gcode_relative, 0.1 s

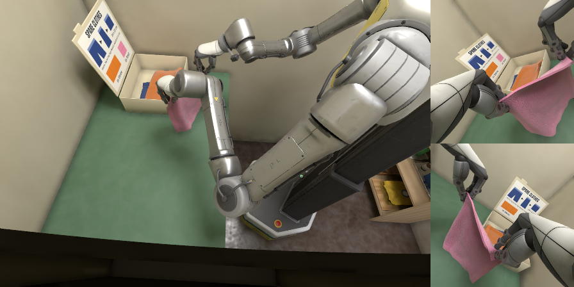R 591 62 1027, 15 8 -98, 88 45 17, 1, tips 16 36 134, 25 51 135, 2 54 137, -11 50 131. L 599 250 1026, 16 -3 -99, -97 19 -16, 0, tips 17 -43 135, 26 -54 135, 7 -54 136, -11 -52 131. Base. Camera 163 632 1654, 26 -43 -87, -83 -56 3

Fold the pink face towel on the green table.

T1 G91 G1 X0.0 Y0.0 Z0.0 A0.0 B0.0 C0.0 S0.0
